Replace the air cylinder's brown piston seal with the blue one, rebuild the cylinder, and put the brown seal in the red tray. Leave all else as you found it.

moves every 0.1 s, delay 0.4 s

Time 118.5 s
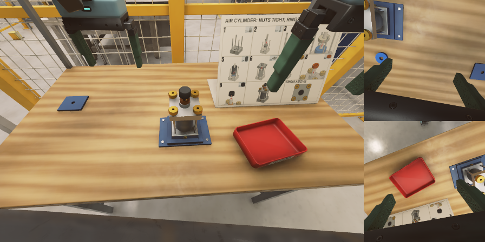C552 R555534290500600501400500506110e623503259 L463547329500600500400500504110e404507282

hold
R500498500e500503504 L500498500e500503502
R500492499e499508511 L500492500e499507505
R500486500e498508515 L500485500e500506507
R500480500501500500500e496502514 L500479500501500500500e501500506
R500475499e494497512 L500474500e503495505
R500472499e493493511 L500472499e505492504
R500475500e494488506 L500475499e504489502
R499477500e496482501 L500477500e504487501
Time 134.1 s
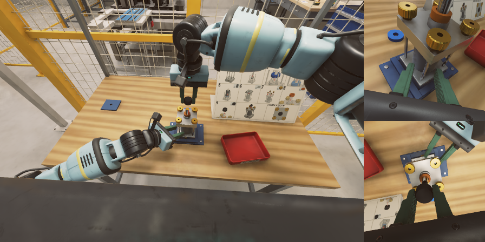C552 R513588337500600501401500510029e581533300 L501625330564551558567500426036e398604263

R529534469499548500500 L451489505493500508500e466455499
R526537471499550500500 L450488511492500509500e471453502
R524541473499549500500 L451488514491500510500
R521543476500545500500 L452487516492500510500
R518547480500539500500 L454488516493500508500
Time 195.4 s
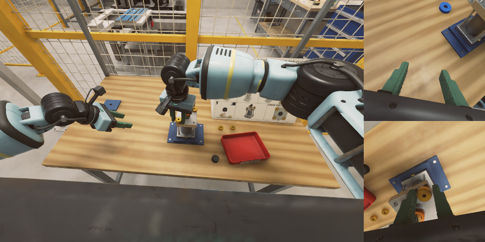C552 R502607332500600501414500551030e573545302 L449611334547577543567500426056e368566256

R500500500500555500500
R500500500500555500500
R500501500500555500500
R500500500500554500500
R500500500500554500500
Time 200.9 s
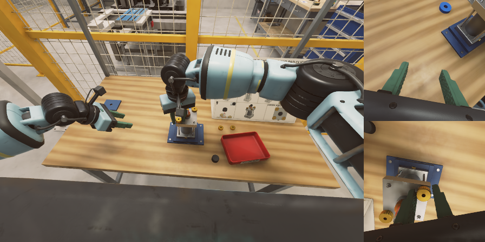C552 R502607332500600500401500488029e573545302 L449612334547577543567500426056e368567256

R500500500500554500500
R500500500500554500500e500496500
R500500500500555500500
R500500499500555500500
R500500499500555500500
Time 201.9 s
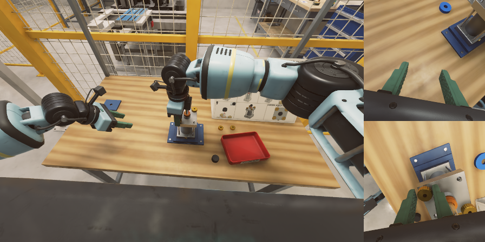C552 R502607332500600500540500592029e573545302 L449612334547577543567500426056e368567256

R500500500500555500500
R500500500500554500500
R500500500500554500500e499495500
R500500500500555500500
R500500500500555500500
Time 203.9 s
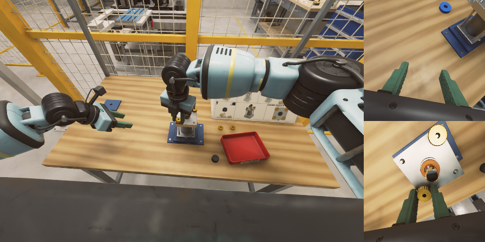C552 R502607332499600501598501478024e574544302 L449612335547577543567500426056e368567257

R499500500500446500500
R499500500500446500500e499497500
R499500500500445500500
R499500500501445500500
R499500500501445500500
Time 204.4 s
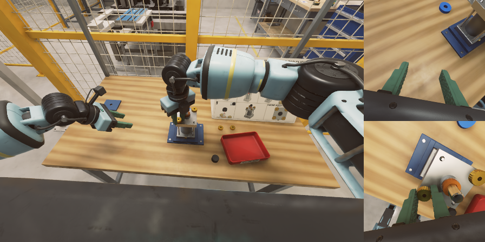C552 R502607332499600500568500573024e574545302 L449612335547577543567500426056e368567257

R499500500500445500500
R499500500500445500500
R499500500501445500500
R499500500501445500500
R499500500500445500500
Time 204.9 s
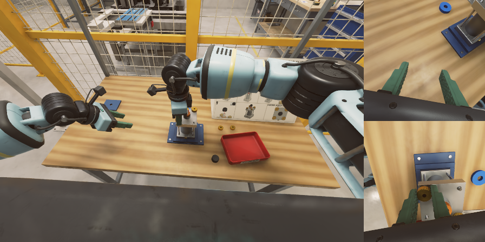C552 R502607332500600500470500595024e573545302 L449612334547577543567500426056e368567256

R499500500500445500500
R499500500500446500500
R499500500500446500500
R499500500500445500500
R499500500500445500500
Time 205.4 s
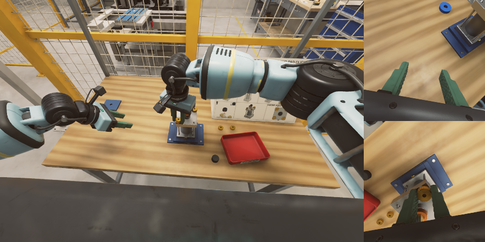C552 R502607332500600501402500522024e573546302 L449612335547577543567500426056e368567257

R499500500500449500500
R500500500500468500500
hold
hold
R499500500500500500500
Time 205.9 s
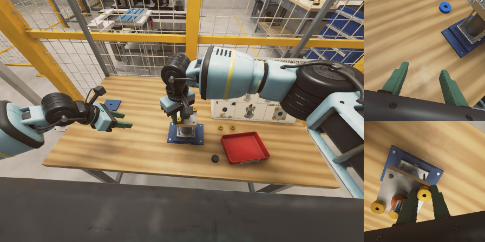C552 R502607332500600501431500428024e573546302 L449612334547577543567500426056e368567257

R499500500500503500510e500496500
R500500500500523500505
R500500500500544500500
R500500500500553500500
R500500500500555500500
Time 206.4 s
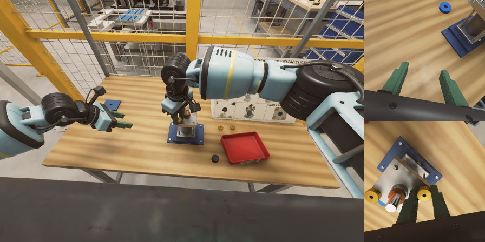C552 R502607332500600501436500423025e573545302 L449612334547577543567500426056e368567256

R500500500500555500500
R500500500500555500500
R500500500500554500500
R500500500500554500500
R500500500500555500500
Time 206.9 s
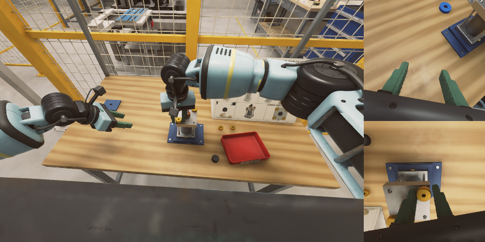C552 R502607332500600501400500508029e573545302 L449611334547577543567500426056e368566256

R500500500500555500500
R500500500500555500500
R500500500500555500500e502496499
R500500500500554500500
R500500500500554500500
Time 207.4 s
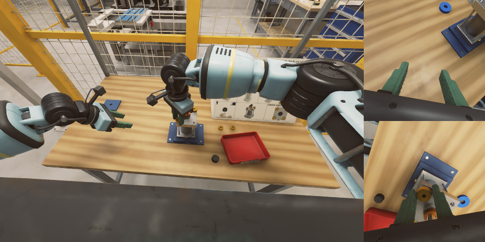C552 R502607332500600500457500590029e573545302 L449611334547577543567500426056e368566256

R500501499500555500500
R500500500501555500500
R500499500501554500500
R500499500500554500500
R500500500500555500500
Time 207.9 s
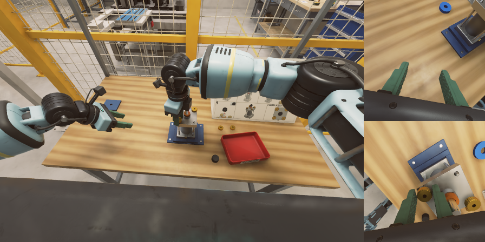C552 R502607332500600500556500583029e573544302 L449612334547577543567500426056e368567256

R500500500500551500487
R500500500500530500500
R500500500500505501500
R500500500500477500500
R500500500500456500500
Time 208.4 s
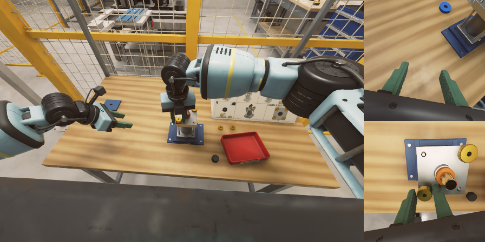C552 R502607332500600501600500495024e573544302 L449612334547577543567500426056e368567256

R500500500500447500490
R500500500500445500500e499498500
R500500500500445500500
R500500500500445500500
R500500500500445500500
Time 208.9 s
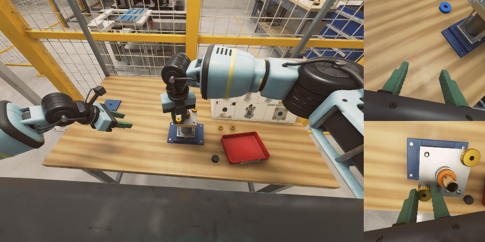C552 R502607332500600501591500541023e574545302 L449612334547577543567500426056e368567256

R500500500500446500500
R500500500500446500500
R499500500500445500500
R500500500500445500500
R500500500500445500500
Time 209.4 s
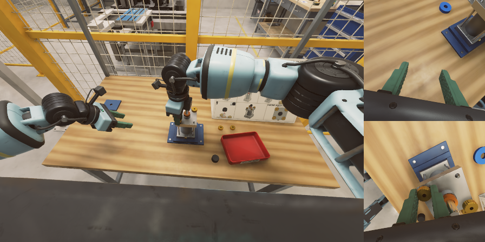C552 R502607332499600501510500600023e574545302 L449612335547577543567500426056e368567257

R500500500500445500500
R500500500500445500500
R500500500500445500500
R500500500500446500500
R500500500500446500500e500497500
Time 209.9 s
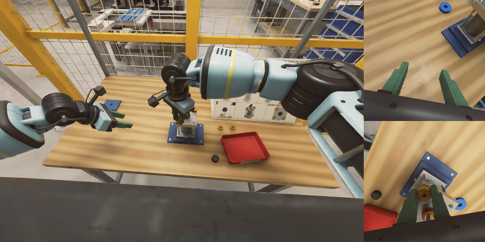C552 R502607332500600500418500558023e574546302 L449612335547577543567500426056e368567257

R500500500501445500500
R499498500501445500500
R500497500500449500500
R500497500500469500500
R500499500500490500500
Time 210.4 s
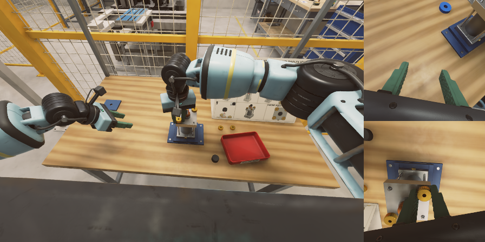C552 R502607332500600501409500458023e574545302 L449612335547577543567500426056e368567257

hold
hold
R500478500500513500500
R502458498500527500500
R509464489500535500500
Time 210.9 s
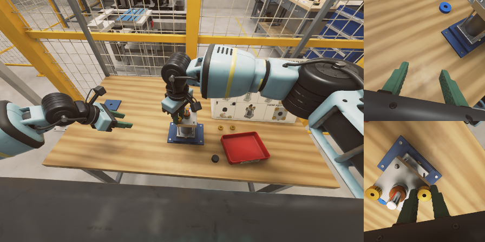C552 R502606332499600501439501421023e574545302 L449612335547577543567500426056e368567257

R518486478499540500500
R523507473499543500500
R524521472499545500500e529504495
R524530471499547500500
R523531471500549500500
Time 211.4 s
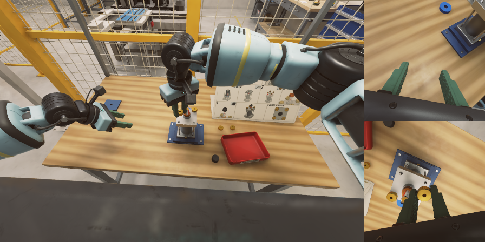C552 R506593327500600501408500460023e580538302 L449612335547577543567500426056e368567257

R522533472500549500500
R521532474500549500500
R521535474499549500500
R521538474499550501500
R519541477500549500500e517525491
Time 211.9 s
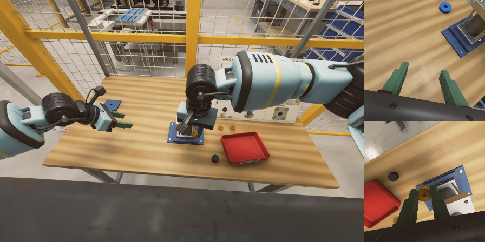C552 R519608312500600501412499547023e595543298 L449612335547577543567500426056e368567257

R514543483500546500500
R508540489500541500500
R503533495500535500500
R501522499500526500500
R500509500500513500500
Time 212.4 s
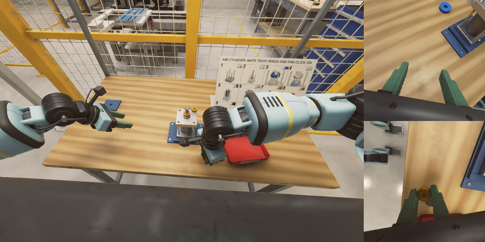C552 R529630299500600501484499599023e604557294 L449612334547577543567500426056e368567257

hold
hold
R500501500500500500511
hold
hold
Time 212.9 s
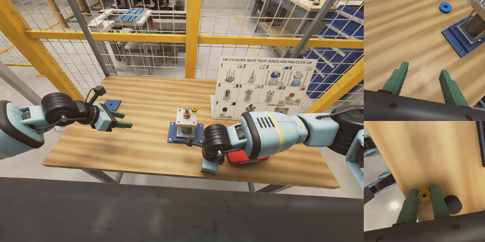C552 R530640298500600501523499597023e605565292 L449612335547577543567500426056e368567257

hold
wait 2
R500486500500506500500
R500472501500514500500
R499463506500522500500e502481503
R497459511500529500500
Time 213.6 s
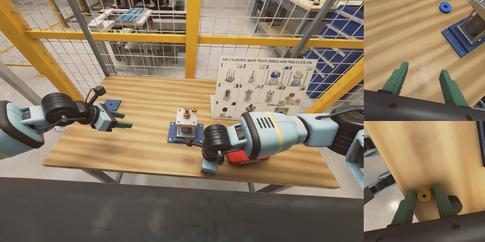C552 R530640298500600501523499597034e605566291 L449612334547577543567500426056e368567257

R495459519500535500500
R494461525500540500500
R493463530500545500500
R492466533500549500500
R491468535499551500500e485483508
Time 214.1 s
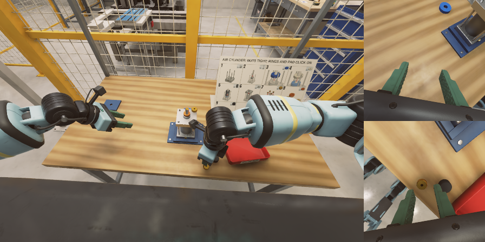C552 R529620303499600501564500576034e606557293 L449612335547577543567500426056e368567257

R491469536500553500500e482481508
R491471537500554499500
R491474539500553500500
R491476541500552500500
R490480541500550500500
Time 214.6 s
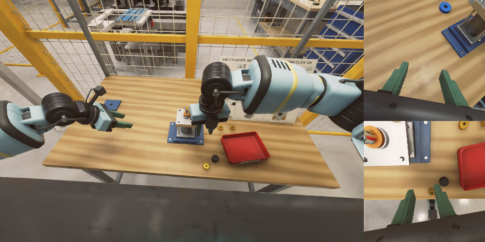C552 R525601321499600501600501493034e599548297 L449612335547577543567500426056e368567257

R491494537501547500500
R493511530501543500500
R496528517501537500500
R499538505501531500500
R501535500501524500500
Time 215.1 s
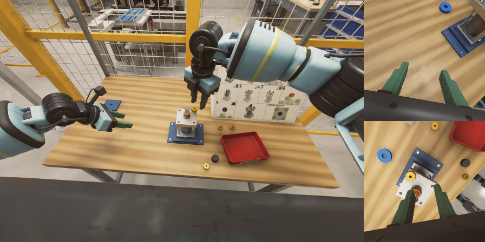C552 R520591342499600500550500413034e585543301 L449612335547577543567500426056e368567257

R500525499500517500500
R500513500500509500500
R500505500
hold
R500500499500500500500
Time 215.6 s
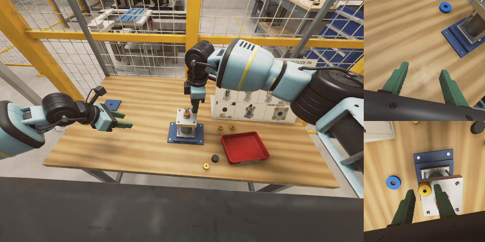C552 R519607347500600501497501400034e581551301 L449612335547577543567500426056e368567257

hold
hold
R500500501500500500466
hold
hold
